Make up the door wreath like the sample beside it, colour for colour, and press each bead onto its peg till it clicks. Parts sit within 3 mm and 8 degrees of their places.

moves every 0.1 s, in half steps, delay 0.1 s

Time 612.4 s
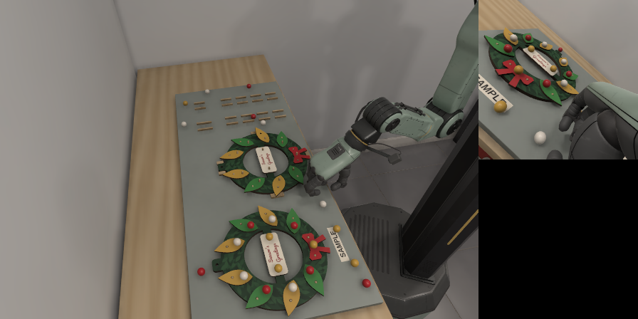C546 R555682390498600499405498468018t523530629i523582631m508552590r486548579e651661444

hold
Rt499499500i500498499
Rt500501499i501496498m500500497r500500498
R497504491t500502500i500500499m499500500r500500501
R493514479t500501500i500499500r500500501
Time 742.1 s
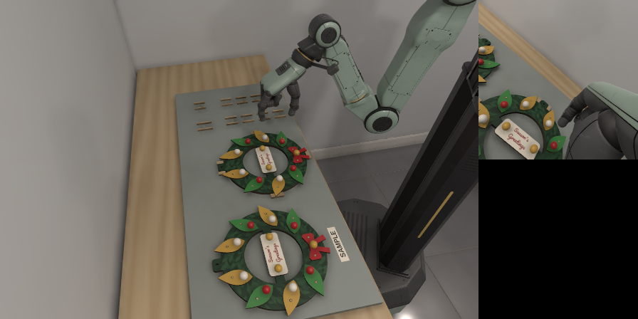C546 R523650440500600500403500474047t520511649i520602650m508552589r487548580e605660449

hold
hold
hold
hold
hold
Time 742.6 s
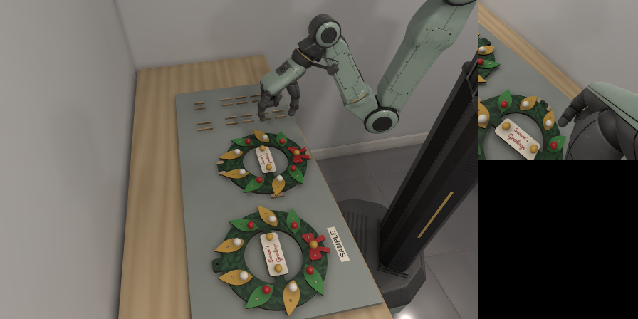C546 R523650440500600500403500474047t520511649i520602650m508552589r487548580e605660449

done
